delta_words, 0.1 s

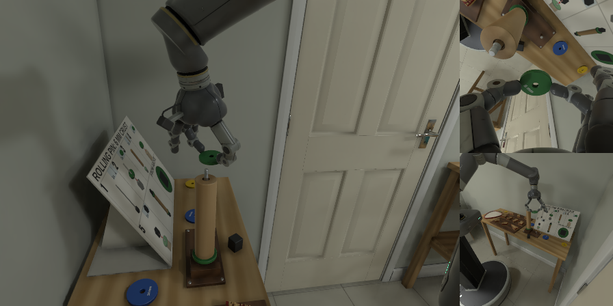R -31 254 554, 17 95 24, -74 -4 67, 47, tips 0 -37 160, 30 100 173, 0 33 160, -30 102 173. Camera 526, 2 41 91, 100 -5 0

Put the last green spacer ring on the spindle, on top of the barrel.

R left 5 up 32 near 36 tipnear 1 cw 1 tipright 1 close 15t500503499i500501500m500495498r500500500
